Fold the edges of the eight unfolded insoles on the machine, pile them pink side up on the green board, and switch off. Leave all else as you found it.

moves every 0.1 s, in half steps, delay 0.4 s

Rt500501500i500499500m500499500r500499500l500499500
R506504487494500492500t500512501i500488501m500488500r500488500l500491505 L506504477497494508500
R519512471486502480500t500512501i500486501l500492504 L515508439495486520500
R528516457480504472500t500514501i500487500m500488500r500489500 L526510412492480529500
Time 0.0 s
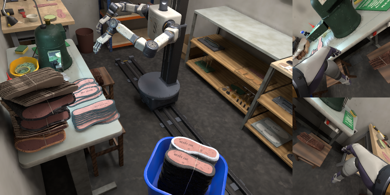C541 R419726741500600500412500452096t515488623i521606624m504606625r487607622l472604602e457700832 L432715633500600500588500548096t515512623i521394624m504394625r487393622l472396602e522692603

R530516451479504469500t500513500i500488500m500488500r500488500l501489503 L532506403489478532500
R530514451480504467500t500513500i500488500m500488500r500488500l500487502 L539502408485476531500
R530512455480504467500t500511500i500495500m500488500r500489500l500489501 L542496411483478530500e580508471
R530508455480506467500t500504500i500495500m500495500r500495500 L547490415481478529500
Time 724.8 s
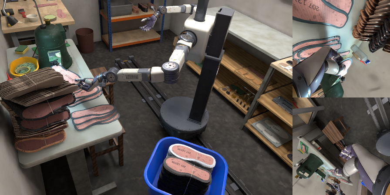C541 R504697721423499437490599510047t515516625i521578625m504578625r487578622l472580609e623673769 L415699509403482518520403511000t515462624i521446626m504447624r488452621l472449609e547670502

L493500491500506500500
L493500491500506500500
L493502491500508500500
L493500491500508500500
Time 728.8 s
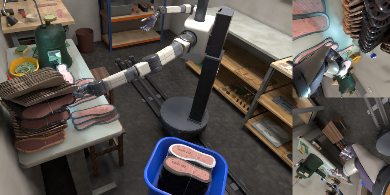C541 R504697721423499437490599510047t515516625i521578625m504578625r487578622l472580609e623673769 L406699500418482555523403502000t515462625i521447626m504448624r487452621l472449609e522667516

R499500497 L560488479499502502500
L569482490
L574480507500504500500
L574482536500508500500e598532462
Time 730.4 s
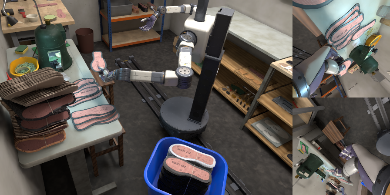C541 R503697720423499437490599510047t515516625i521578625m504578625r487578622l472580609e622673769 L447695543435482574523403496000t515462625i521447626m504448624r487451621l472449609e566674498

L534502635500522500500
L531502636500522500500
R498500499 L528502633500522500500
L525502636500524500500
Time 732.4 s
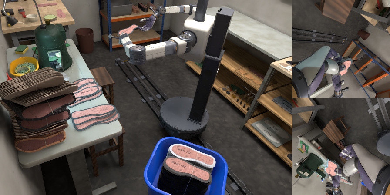C541 R502697720423498436489599509047t515516625i521578625m504578625r487578622l472580609e621674769 L467697667498482598516403482000t515462624i521447625m504447625r487451621l472449609e502668540

hold
hold
hold
hold
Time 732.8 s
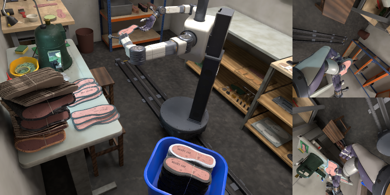C541 R502697720423498436489599509047t515516625i521578625m504578625r487578622l472580609e621674769 L467697667499482598515403482000t515462624i521447625m504447625r487451621l472449609e502668539

hold
hold
hold
hold
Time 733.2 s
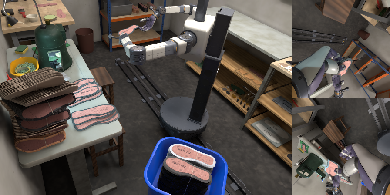C541 R502697720423498436489599509047t515516625i521578625m504578625r487578622l472580609e621674769 L467697667498482598516403482000t515462625i520447626m504447624r487451621l472449609e502668539

hold
hold
hold
hold
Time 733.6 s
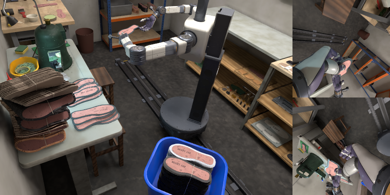C541 R502697720423498436489599510047t515516625i521578625m504578625r487578622l472580609e621674769 L467697667498482598516403482000t515462625i520447626m504447624r487451621l472449609e502668539

hold
hold
R481502483t500506500i500495500m500495500r500495500l500495500
R461502467499500502500
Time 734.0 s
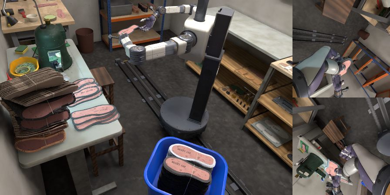C541 R502697720423498436489599510047t515516625i521578625m504578625r487578622l472580609e621674769 L467697667498482598516403482000t515462625i520447626m504447624r487451621l472449609e502668539

R450502461t500506500i500495500m500495500r500495500l500495500
R456502468497500501500t500505500i500495500m500495500r500495500l500495500
R466500471t500505500i500495500m500495500r500495500l500495500
R472500476t500505500i500495500m500495500r500495500l500495500e462496493
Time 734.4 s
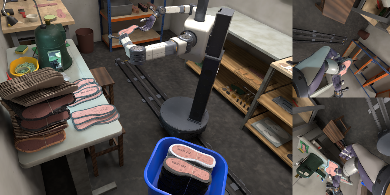C541 R501697719423498436489599510045t515517625i521576625m504577625r487577622l472579609e620674769 L467697667498482598516403482000t515462625i520447626m504447624r487451621l472449609e502668539

R483498483t500505500i500495500m500495500r500495500l500495500
R492500493t500506500i500495500m500495500r500495500l500495500
Rt500505500i500495500m500495500r500495500l500495500
Rt500505500i500495500m500495500r500495500l501495500
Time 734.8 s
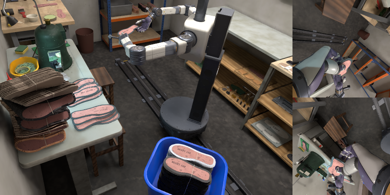C541 R492698711423496436488599508029t515525625i521569625m504569625r487569622l472571609e608675768 L467697667498482598516403482000t515462625i520447626m504447624r487451621l472449609e502668539

Rt500506500i500495500m500495500r500495500l501495500
Rt499506500i500495500m500494500r500495500l500495500
Rt499506500i500495500m500494500r500494500l500495500
Rt500506500i500495500m500494500r500494500l500495500
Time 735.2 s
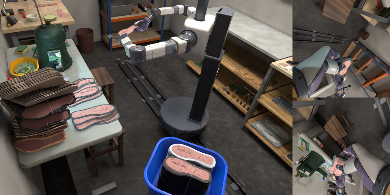C541 R490698710423496436488599508017t516531625i521562625m504563626r487563622l472565609e606675767 L467697667498482598516403482000t515462625i520447626m504447624r487451621l472449609e502668539

Rt500506500i500495500m500494500r500494500l500495500 Lt499487496i500508497m500502499
Rt500505498i500498499m500499499r500494500l500494500
Rt501510496i500496498m500499498
Rt501515494i500493497m500498498
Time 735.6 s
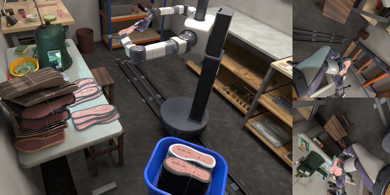C541 R490698710423496436488599508003t515538625i521556626m504555626r487556622l472558609e606675767 L467697667498482598516403482000t515462625i520447626m504447624r487451621l472449609e502668539

Rt502516494m500497498r501497499
Ri499492497m500496499
Rt501515495
Ri499491497
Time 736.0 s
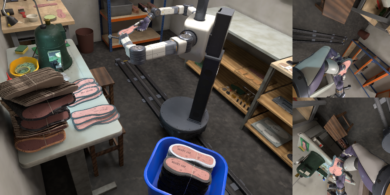C541 R490698710423496436488599508000t515540625i521556626m504554625r487551622l472552609e606675767 L467697667498482598515403482000t515462625i521446626m504447624r487451621l472449609e502668539

Rm501497498 Lt500492497i500506498m500501499r501501499
Lt500498500i500501500m500501500r500501500
Lt500502500i500498500m500498500r500498500l500498500
Lt500503500i500496500m500496500r500496500l500496500
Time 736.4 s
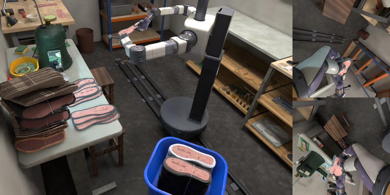C541 R490698710423496436488599508000t515540625i521555625m504553626r487551622l472552609e606675767 L467697667498482598515403482000t515462625i521446626m504448624r487451621l472449609e502668539

Lt500506499i500493499m500493500r500492500l500492500
Lt500517499i499484499m500486500r500482501l499483501
Lt500519500i500483500m500483501r500478501l499479501
Lt500514500i500485500m500486501
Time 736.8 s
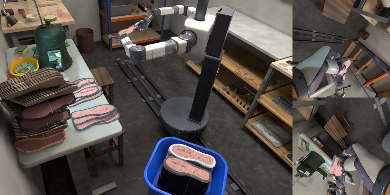C541 R490698710423496436488599508000t515540625i521555626m504554625r488550622l472552609e606675767 L467697667498482598515403482003t515464625i521445626m504447624r487451621l472448609e502668539

Lm500489501r500490500l501488499
Lr500494500
hold
hold
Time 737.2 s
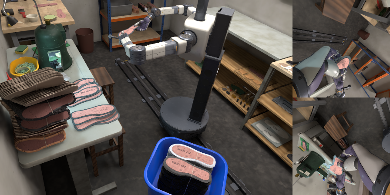C541 R490698710423496436488599508000t515540625i521555626m504553625r488550622l472552609e606675767 L467697667498482598516403482031t515478625i521430625m504433625r487433622l471432610e502668539

hold
hold
L501500492
L500506468
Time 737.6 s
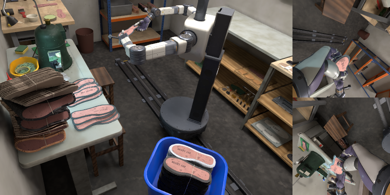C541 R490698710423496436488599508000t515540625i521555626m504553625r488550622l472552609e606675767 L467697667498482598515403482047t515484625i521422625m504422625r487422622l472420609e502668539

L501510443
L502514429
R500498494500496500500 L502512429
R502498482500484500500 L503512431500502500500
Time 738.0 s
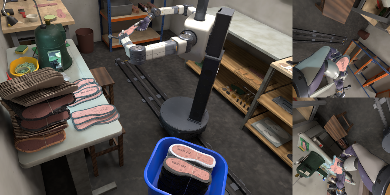C541 R490698710423496436488599508000t515540625i521555626m504553625r488550622l472552609e606675767 L467697666499482598516403482047t515484625i521422625m504422625r487422622l472420609e503668537

R505498468501472498500t500515494m500498499 L505510438498508499500
R507500462501464498500 L511508449497518501500
R509498463502462501500 L519504462497530503500
R512498464500464500500 L531500479494542504500
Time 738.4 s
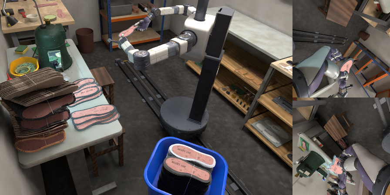C541 R490697709424496435488599508000t515540625i521555626m504553625r488550622l472552609e606675767 L467699654498482598515403482047t515484625i521422625m504422625r487422622l472420609e509671529

R514496467500464500500 L541496491494550506500
R515498469500464500500 L548494502494554506500
R517500474500464500500 L552496510494552506500
R519498475500464500500 L557494518495554507500
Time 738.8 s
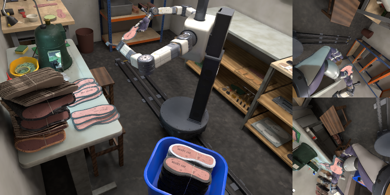C541 R492697701442498418487599506000t515540625i521555626m504554625r488550622l472552609e601678766 L471701642513484598514403482047t515484625i521422625m504422625r487422622l472420609e515674523

R522496480500464500500 L564494524495554509500
R523496483500464500500 L567494532497554509500e461498550
R524498485500464500500e475502491 L560496534497546508500
R524498487500464500500e474498491 L537498521499528504500
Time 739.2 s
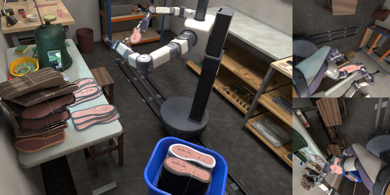C541 R496697695464498407486599503000t515540625i521555626m504554625r488550622l472552609e596680764 L482700642547490588512402482047t515484625i521422625m504422625r487422622l472420609e510675528

R522496491502468501500 L514498509499512502500
R513498494 L501500498
R506498496500494500500
hold
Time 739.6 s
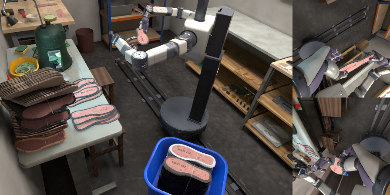C541 R501696691485498401486599500000t515540625i521555626m504554625r488550622l472552609e592681763 L494700647572494569511402481047t515484625i521422625m504422625r487422622l472420609e504675536

hold
Rt500514495i500491496m500498500r500497498
hold
hold
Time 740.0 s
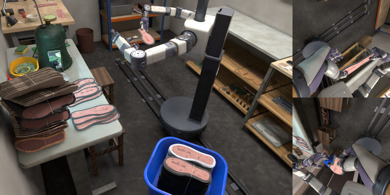C541 R505696690499499400486599499000t515540625i521555626m504554625r488550622l472552609e589681761 L496699647576495565511403480047t515484625i521422625m504422625r487422622l472420609e503675538

hold
hold
hold
hold
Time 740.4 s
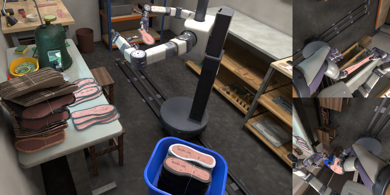C541 R505696690499498400486599499000t515540625i521555625m504553626r487550622l472552609e589681761 L496699648576495565511403480047t515484625i521422625m504422625r487422622l472420609e503675538

hold
L515506518504500495500t500493500i500505500m500505500r500506500l500506500
L530512536509500493500
L542510544509502493500t500494500i500505500m500505500r500506500l500506500
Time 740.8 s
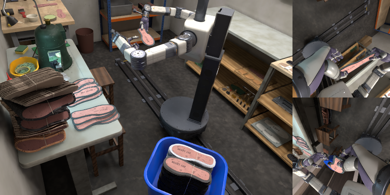C541 R505696690499498400486599499000t515540625i522555625m504553626r487550621l472552609e589681761 L496699648576495565511403480047t515484625i521422625m504422625r487422622l472420609e503675538

L541502540t500495500i500505500m500505500r500506500l500506500
L539496535t500496500m500505500r500506500l500506500
L534496529t500496500i500505500m500505500r500506500l500505500
L529496525t500495500i500504500m500505500r500506500l500505500
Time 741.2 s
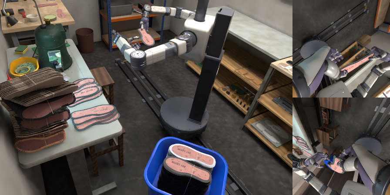C541 R505696690499498400486599499000t515540625i522555625m504553626r487550622l472552609e589681761 L499700651576491565508403478038t515479625i521426625m504426625r487426622l472424609e502677539

L526496522t500495500i500505500m500505500r500506500l500505500
L514498513t500495500i500505500m500506500r500506500l500505500
Lt500495500i500505500m500506500r500506499l500505500
R500500500 Lt500495500i500505500m500506500r500506499l500504500
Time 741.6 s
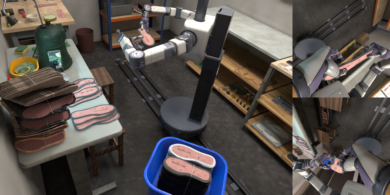C541 R505696690499498400486599499000t515540625i522555625m504553626r487550622l472552609e589681761 L508700659576489564506403476026t515474625i521432625m504433626r488434622l472432609e501679543

Lt500495500i500505500m500506500r500506500l500505500
Lt500495500i500505500m500506500l500505500
Lt500495500i500505500m500506500r500504500l501505500
Lt500495500i500505500m500505500r500503500l501505500
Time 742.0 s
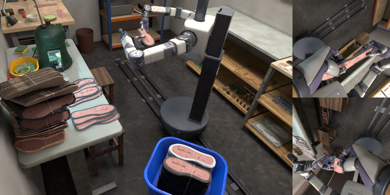C541 R505696690499498400486599499000t515540625i522555625m504553626r487550621l472552609e589681761 L510700661576489564506403476013t515467625i521438625m504440626r487442622l472438609e500679544

Lt500498500i500506500
Lt500495498i500502499m500502499r500504500l500505500
Lt501490496i500503498m500503498
Lt501485494i500505497
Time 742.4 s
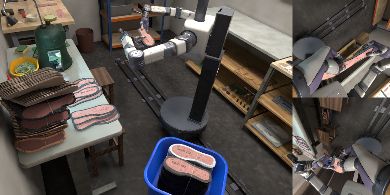C541 R505696690499498400486599499000t515540625i522555625m504553626r487550621l472552609e589681761 L510700661576489564506403476002t515462625i521444626m504447626r487448622l472444609e500679544

Lm500503498r501503499
Li499506498
Lt501487496m501504498
hold
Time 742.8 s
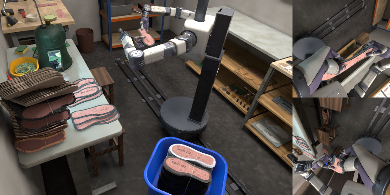C541 R505696690499498400486599499000t515540625i522555625m504553626r487550621l472552609e589681761 L510700661576489564506403476000t516462625i521446625m504448626r487451622l472450609e500679544

hold
hold
Rt500511496i499494498r501498499
Rt500503499i500498499m500499500r500499500
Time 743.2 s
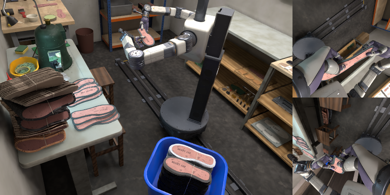C541 R505696690499498400486599499000t515540625i522555625m504553626r487550621l472552609e589681761 L510700661576489564506403476000t516461624i521446625m504448626r488451622l473450609e500679544

Rt500499500i500501500m500501500r500501500l500501500
Rt500497500i500503500m500504500r500504500l500504500
Rt500494500i500505500m500507500r500507500l500506500
Rt499482499i500519500m500513499r500521500l500520500
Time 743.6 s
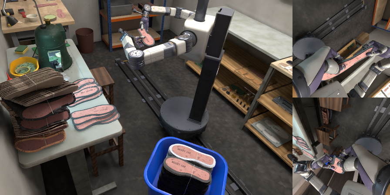C541 R505696690499498400486599499000t515540625i521555625m504553626r487550621l472552609e589681761 L510700661576489564506403476000t516461625i521446625m504448626r488451622l473450609e500679544

Rt500479500i500526499m500516500r500526500l499520501
Ri499519499m500513500r500519500
Ri499504500m500511500l501511499
hold
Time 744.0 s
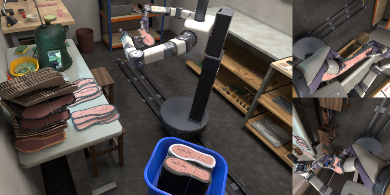C541 R505696690499498400486599499007t516536625i521559625m504557626r487553621l472555609e589681761 L510700661576489564506403476000t516461625i521445626m504448626r488451622l473450609e500679544

Rl501504499
Ri500498500
hold
hold
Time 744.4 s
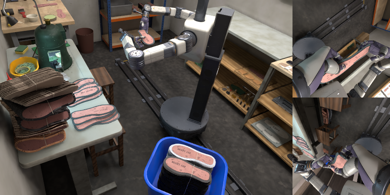C541 R505696690499498400486599498047t515516625i521582625m504574625r487577622l472576610e589681761 L510700661576489564506403476000t516460625i521445626m504448626r488452622l473450609e500679544

R500500506
R500502525
R501502545 Lt499488496i500508497m500503499
R502502556
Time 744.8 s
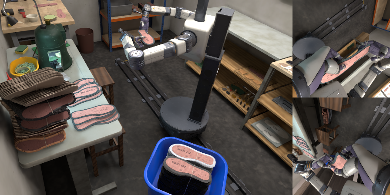C541 R505696690499498400486599499048t515515625i521578625m504578625r487578622l473580609e589681761 L510700661576489564506403476000t516460625i521445626m504448626r488452622l473450609e500679544

R501500558 L498498495500494500500
R500500559 L482492473500474500500
R501500553 L465484450498454499500e549472415
R501500532 L452480432497442501500e565466400
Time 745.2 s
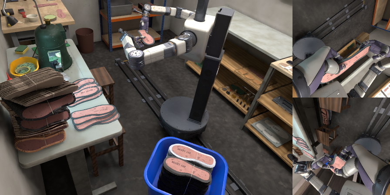C541 R505696696499498400486599498048t515515625i521578625m504578625r487578622l473580609e591681762 L510700661576489564506403476000t516461625i521445626m504448626r488452622l473450609e500679544

L447480428498442499500e568464407
Re497496501 L436484423496440499500
L428484420496442499500
L423486412496442499500
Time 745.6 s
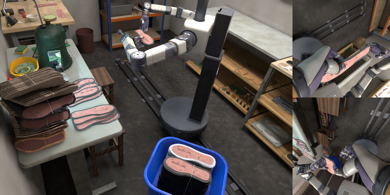C541 R505696706499498400486599498048t515515625i521578625m504578625r487578622l473580609e592680763 L506699657564489576510403478000t516461625i521445626m504448626r488452622l473450609e505676535

L420490408499442497500
L413490404499442497500
L415492405498446499500
L413494402496446499500
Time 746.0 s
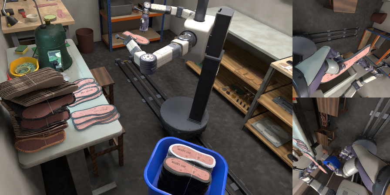C541 R505696708499498400486599498048t515515625i521578625m504578625r487578622l473580609e592680763 L490695640524491597518403487000t516461625i521445626m504448626r488452622l473450609e523669515

L417496403499448497500
L416498401499448497500
L417498399499450497500
L419498398499450497500
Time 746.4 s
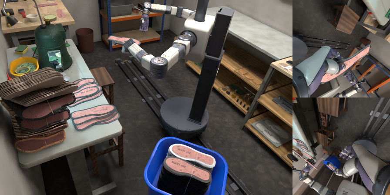C541 R505696708499498400486599498048t515515625i521578625m504578625r487578622l473580609e592680763 L472693621485493599521402496000t516461625i521445626m504448626r488452622l473450609e536667507

L420500396499452497500
L422500395499452497500
L424500397499452497500
L424502395501450498500
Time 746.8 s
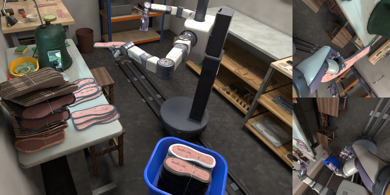C541 R505696708499498400486599499048t515515625i521578625m504578625r487578622l473580609e592680763 L456692603456494590519402503000t516461625i521445626m504448626r488452622l473450609e541667504

L426504396501452498500
L429506395501452496500
L429506393501450496500
L427506392501448496500
